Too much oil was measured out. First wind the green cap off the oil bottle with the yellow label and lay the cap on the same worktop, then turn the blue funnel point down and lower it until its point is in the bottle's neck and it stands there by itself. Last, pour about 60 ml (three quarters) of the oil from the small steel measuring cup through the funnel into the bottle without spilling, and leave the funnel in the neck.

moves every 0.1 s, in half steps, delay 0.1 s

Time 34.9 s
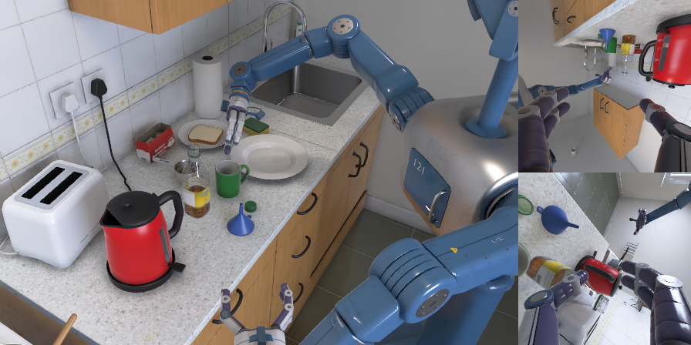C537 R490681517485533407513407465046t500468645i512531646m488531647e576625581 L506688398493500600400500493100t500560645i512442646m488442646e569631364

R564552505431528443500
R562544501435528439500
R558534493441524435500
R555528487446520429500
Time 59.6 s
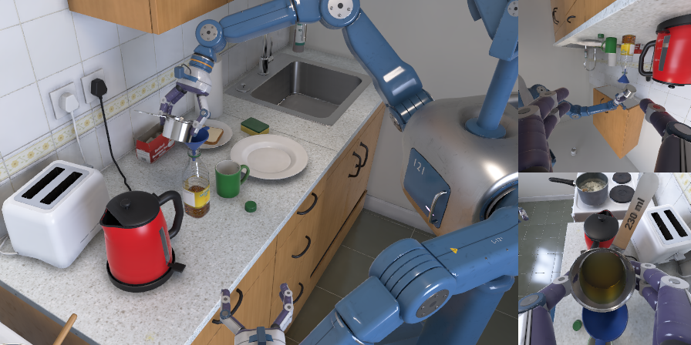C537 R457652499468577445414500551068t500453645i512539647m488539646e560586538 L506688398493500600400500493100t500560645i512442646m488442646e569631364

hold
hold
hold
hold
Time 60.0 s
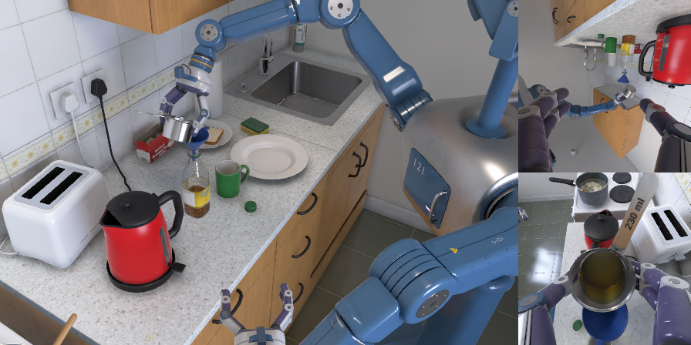C537 R457652499468577445414500551068t500453645i512539647m488539646e560586538 L506688398493500600400500493100t500560645i512442646m488442646e569631364

R508496504492500504500
R508496504486500507500
R508496508482502509500
R508496510483502511500
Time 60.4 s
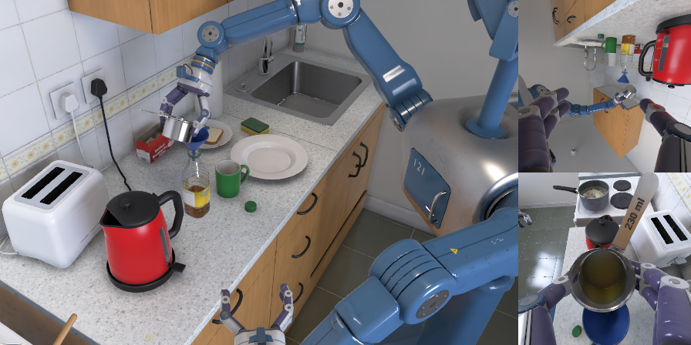C537 R457651498465571439414501551068t500453645i512539647m488539646e561587541 L506688398493500600400500493100t500560645i512442646m488442646e569631364

R508496508484502509500
R508496508488502507500
R506496506492500504500
R506498506494500504500
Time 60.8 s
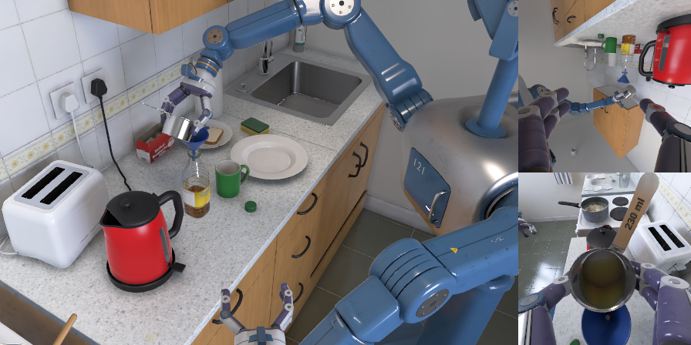C537 R457651499461563433414500551068t500453645i512539647m488539646e563589546 L506688398493500600400500493100t500560645i512442646m488442646e569631364

R506498506494502502500
R508498508494502502500
R508496508496500502500
R508496506496500504500
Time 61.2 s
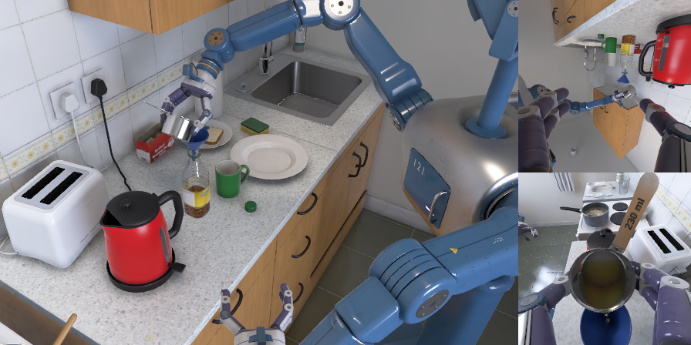C537 R457651499460560431414500550068t500453645i512539647m488539646e563590548 L506688398493500600400500493100t500560645i512442646m488442646e569631364

R508498506494502504500
R508498508494502502500
R508498508494502502500
R506498508494500502500
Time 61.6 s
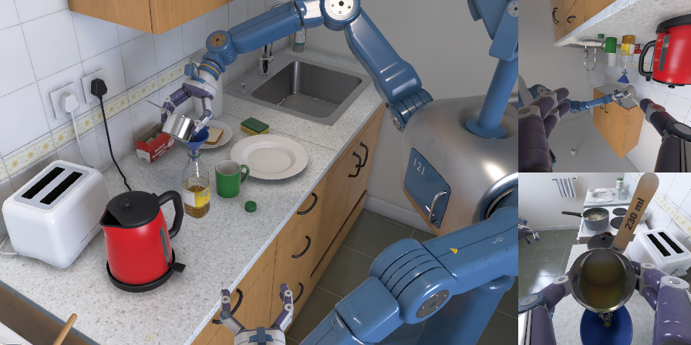C537 R458651499458556428414500551068t500453645i512539647m488539646e564591550 L506688398493500600400500493100t500560645i512442646m488442646e569631364

R506498508494500502500
R508498508494502504500
R508498508494502504500
R508496508494502502500
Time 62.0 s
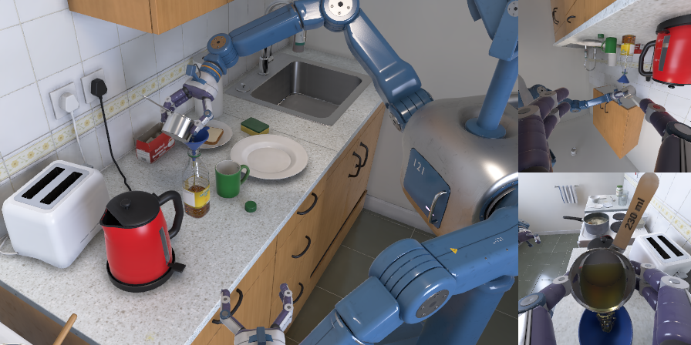C537 R458651499457551426414500551068t500453645i512539647m488539646e564592552 L506688398493500600400500493100t500560645i512442646m488442646e569631364

R508498508494500502500
R508498508494500504500
R508498508494502504500
R508498508492502504500
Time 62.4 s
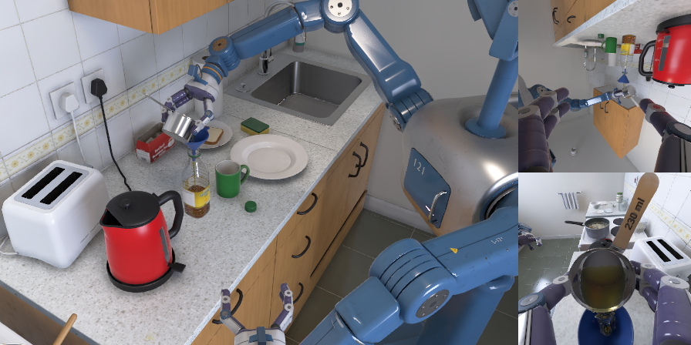C537 R458651499455547424414500551068t500453645i512539647m488539646e564593554 L506688398493500600400500493100t500560645i512442646m488442646e569631364

R508498510492502504500
R508498510492502502500
R508498510492500502500
R508500510492500504500
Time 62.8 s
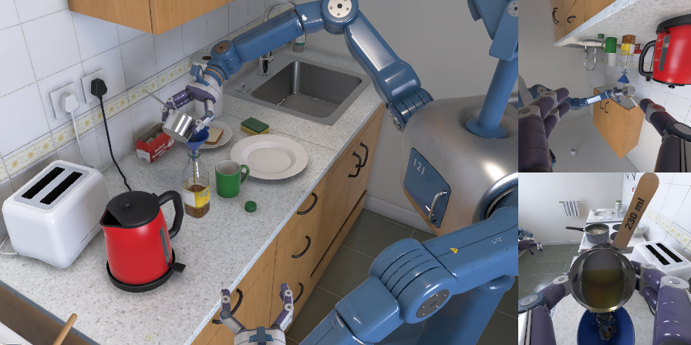C537 R458651500454541421414501551068t500453645i512539647m488539646e565595556 L506688398493500600400500493100t500560645i512442646m488442646e569631364

R508500510492502504500
R508498510492502504500
R510498509490502505500
R510500509490502506500
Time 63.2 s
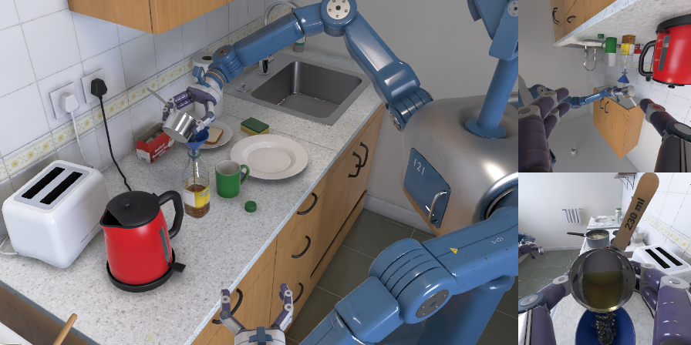C537 R458651500452534419414500551068t500453645i512539647m488539646e565598559 L506688398493500600400500493100t500560645i512442646m488442646e569631364

R508500510490500506500
R508500510490500505500
R508500510490502505500
R510502509490502505500
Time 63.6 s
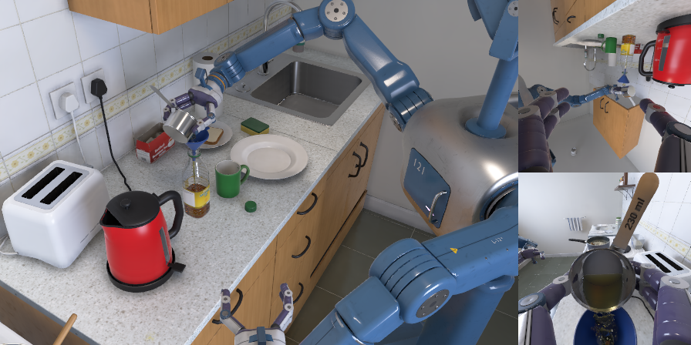C537 R458652501451526417414500551068t500453645i512539647m488539646e565600561 L506688398493500600400500493100t500560645i512442646m488442646e569631364

R510500509492500504500
hold
R506496508500502500500
hold
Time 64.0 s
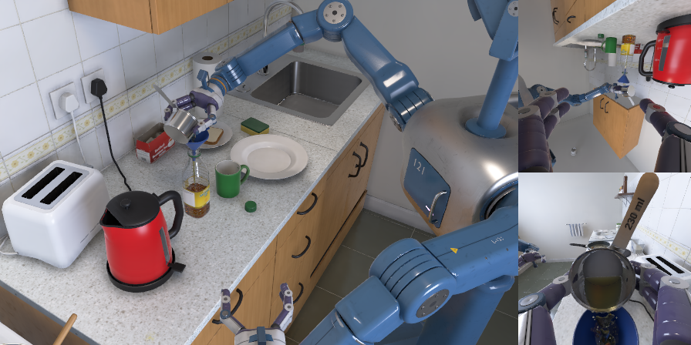C537 R459652501451522416414500550068t500453645i512539647m488539646e564602562 L506688398493500600400500493100t500560645i512442646m488442646e569631364

hold
hold
hold
hold
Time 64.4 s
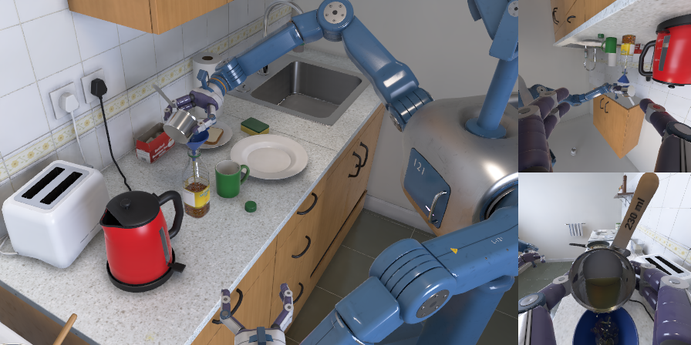C537 R459652501451522416414500551068t500453645i512539647m488539646e564601562 L506688398493500600400500493100t500560645i512442646m488442646e569631364

hold
hold
hold
hold
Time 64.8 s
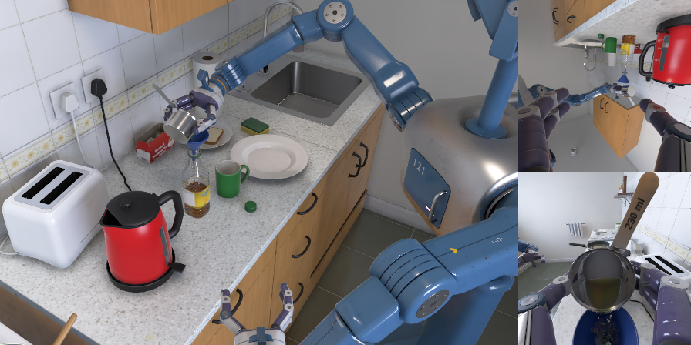C537 R459652501451522416414500551068t500453645i512539647m488539646e564601562 L506688398493500600400500493100t500560645i512442646m488442646e569631364

hold
hold
hold
hold
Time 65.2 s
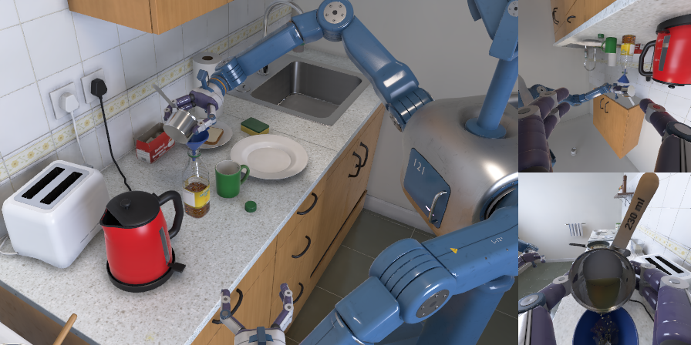C537 R459652501451522416414500551068t500453645i512539647m488539646e564601562 L506688398493500600400500493100t500560645i512442646m488442646e569631364

hold
hold
hold
hold
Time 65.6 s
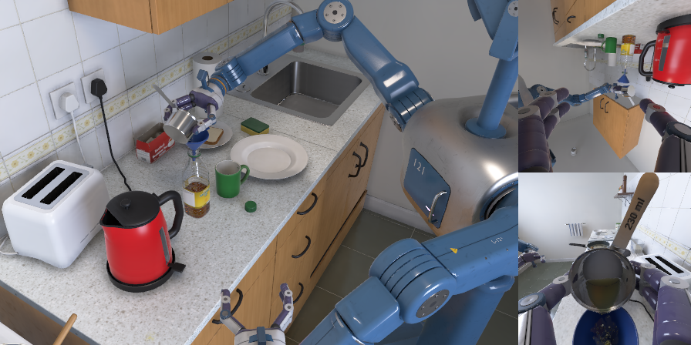C537 R459652501451522416414500551068t500453645i512539647m488539646e564601562 L506688398493500600400500493100t500560645i512442646m488442646e569631364

hold
hold
R508496508502500498500
R506494506508500496500
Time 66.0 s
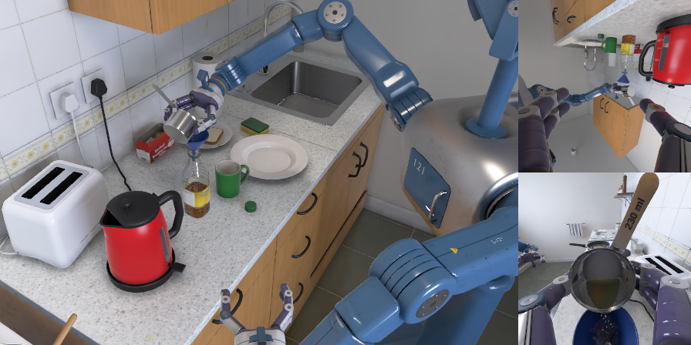C537 R459652501451523416414500550068t500453645i512539647m488539646e564601561 L506688398493500600400500493100t500560645i512442646m488442646e569631364

R506492502516500491500
R504490498529500483500
R502488494541502474500
R500488494549502472500
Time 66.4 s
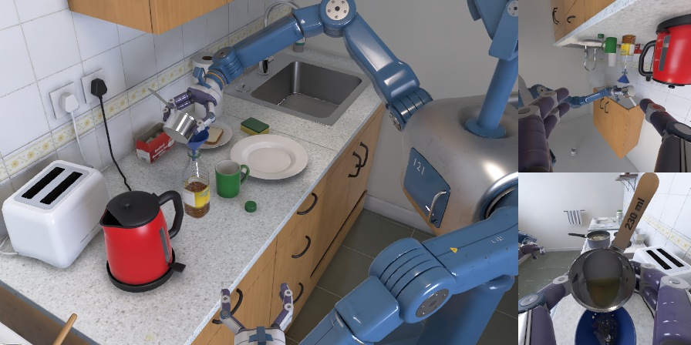C537 R458652500455543422413500550068t500453645i512539647m488539646e564595555 L506688398493500600400500493100t500560645i512442646m488442646e569631364

R502490494553502469500
R502496496553502469500
R500496498549506470500
R486488503539520476500
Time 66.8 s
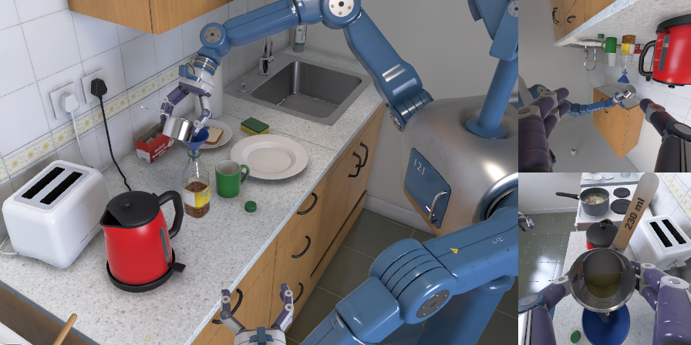C537 R457652499468577445414501551068t500453645i512539647m488539646e560586538 L506688398493500600400500493100t500560645i512442646m488442646e569631364

R472480509529536485500
R461482518516550493500
R453494528508558502500
R450526543506558504500
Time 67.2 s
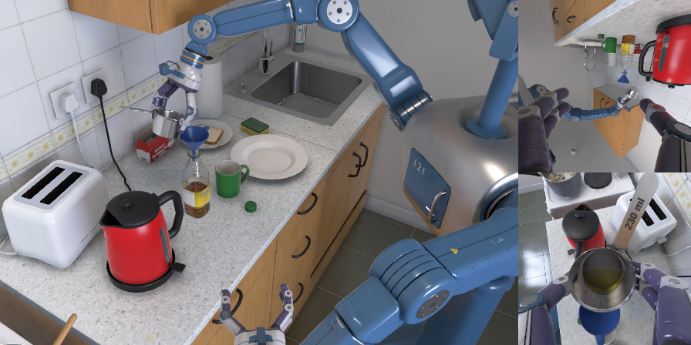C537 R448649502460586468434497575068t500453645i512539647m488539646e557585528 L506688398493500600400500493100t500560645i512442646m488442646e569631364

R449556557506558502500
R457582566506550498500
R472594572504540494500
R490598581501532490500
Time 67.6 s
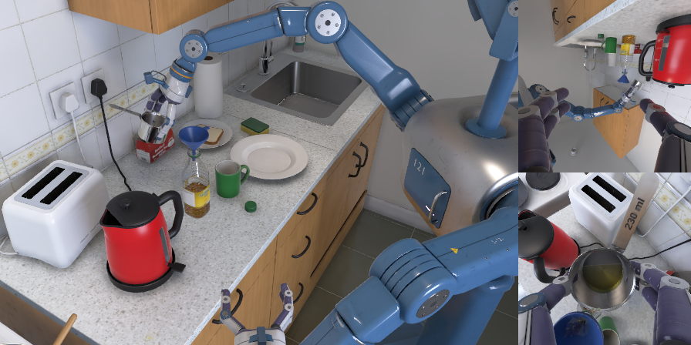C537 R438665514454588486464495593068t500453645i512539647m488539646e549593526 L506688398493500600400500493100t500560645i512442646m488442646e569631364

R506594588499526486500
R525590593497522482500
R537588590497520478500
R546590584497516474500
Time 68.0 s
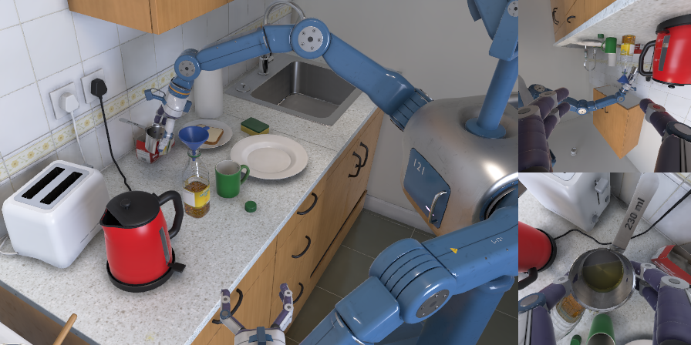C537 R440684531464593491479501598068t500453645i512539647m488539646e543605532 L506688398493500600400500493100t500560645i512442646m488442646e569631364

R554594577499514474500
R555598567503510478500
R555600555509508482500
R548596542511508487500
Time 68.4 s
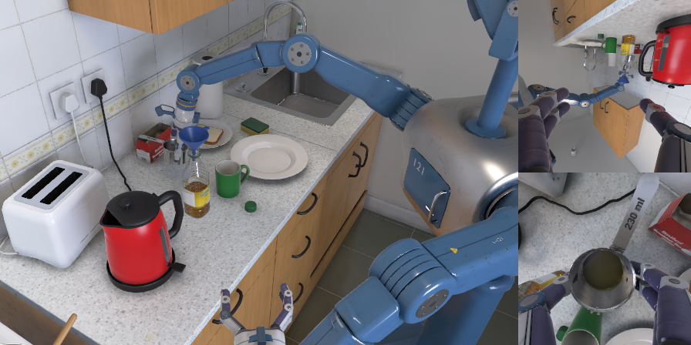C537 R448706545479598494486503599068t500453645i512539647m488539646e540617537 L506688398493500600400500493100t500560645i512442646m488442646e569631364

R542588532510506492500
R531572520
R518548509504502498500
R514530503
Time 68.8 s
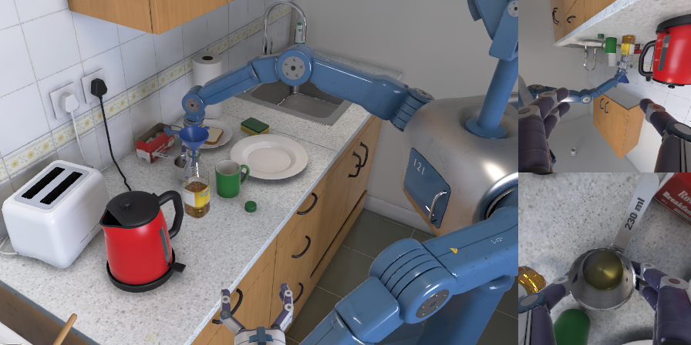C537 R453722549484599498488500599068t500453645i512539647m488539646e537625537 L506688398493500600400500493100t500560645i512442646m488442646e569631364

R514520501
R514506503
hold
hold
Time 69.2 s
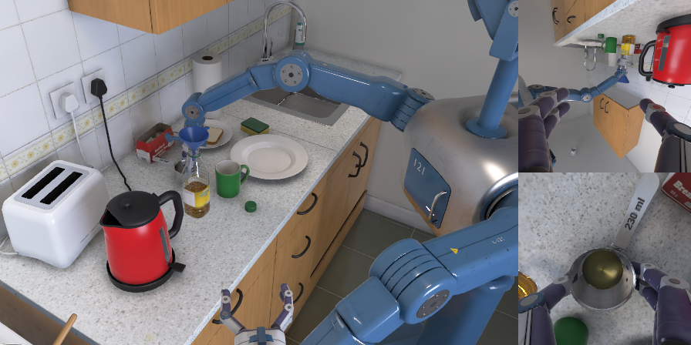C537 R453725548484599498488500599068t500453645i512539646m488539646e537627536 L506688398493500600400500493100t500560645i512442646m488442646e569631364

hold
hold
hold
hold
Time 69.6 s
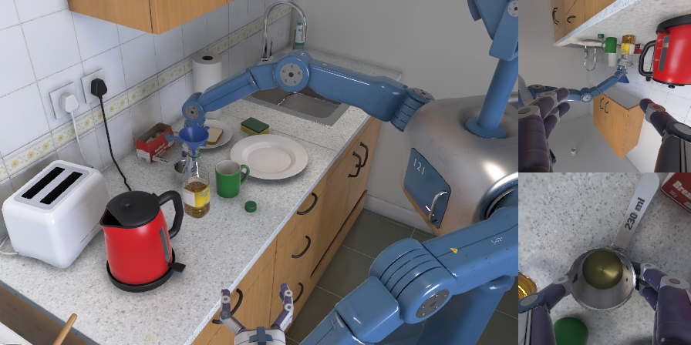C537 R453725548484599498488499599068t500453645i512539646m488539646e537627536 L506688398493500600400500493100t500560645i512442646m488442646e569631364

hold
hold
hold
hold
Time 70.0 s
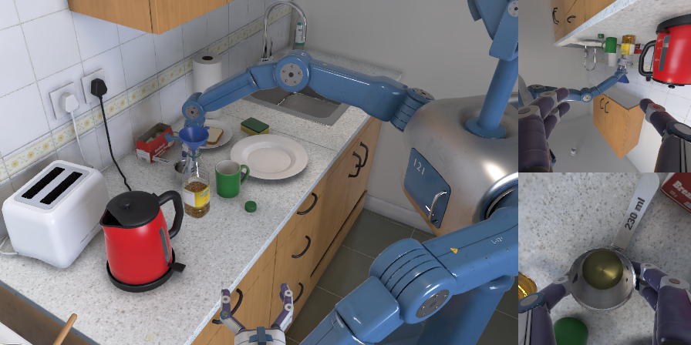C537 R453725548484599498488500599068t500453645i512539646m488539646e537627536 L506688398493500600400500493100t500560645i512442646m488442646e569631364

hold
hold
hold
hold
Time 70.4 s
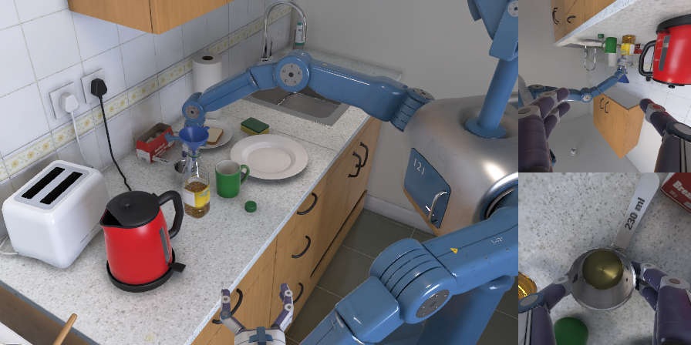C537 R453725548484599498488500599068t500453645i512539646m488539646e537627536 L506688398493500600400500493100t500560645i512442646m488442646e569631364

hold
hold
hold
hold
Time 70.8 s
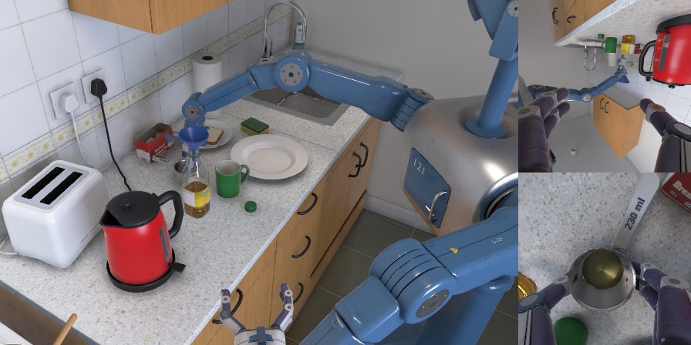C537 R453725548484599498488500599068t500453645i512539646m488539646e537627536 L506688398493500600400500493100t500560645i512442646m488442646e569631364

hold
hold
hold
hold
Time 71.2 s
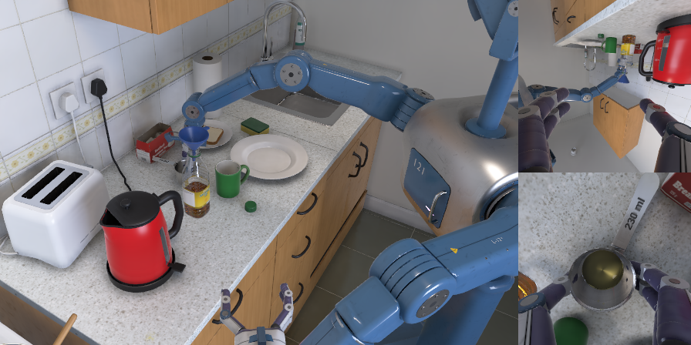C537 R453725548484599498488500599068t500453645i512539646m488539646e537627536 L506688398493500600400500493100t500560645i512442646m488442646e569631364

hold
hold
Rt500512500i500489499m500489499
Rt500504500i500497500m500497500
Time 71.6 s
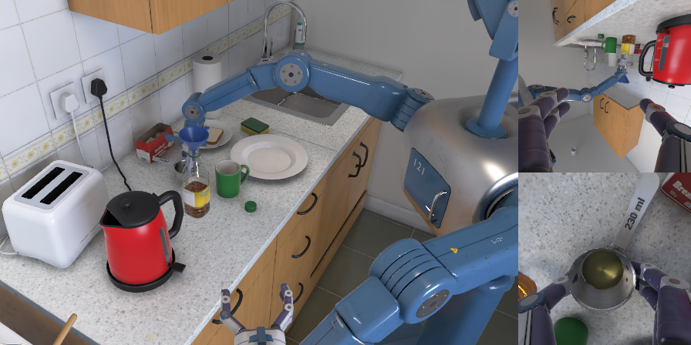C537 R453725548484599498488500599069t500453645i512539646m488539646e537627536 L506688398493500600400500493100t500560645i512442646m488442646e569631364

Rt500499500i500501500m500501500
Rt500497500i500503500m500503500
Rt500495500i500506500m500506500
R516494503t500483500i500522500m500521500
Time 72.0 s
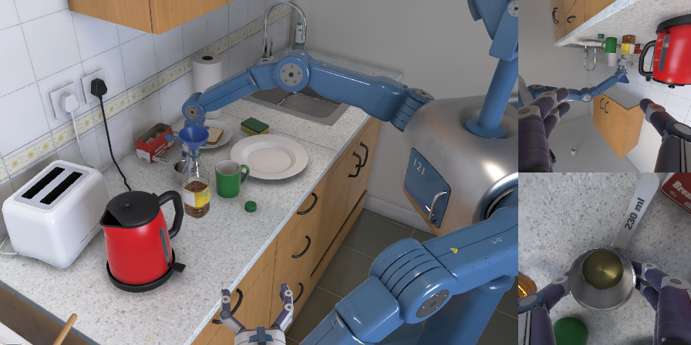C537 R453725548484599498488500599075t500450645i512542647m488542646e537627536 L506688398493500600400500493100t500560645i512442646m488442646e569631364

R516486503t500486500i500519500m500518500
R516472505t500493500i500512499
R520450507t500501500
R528428507m500501500
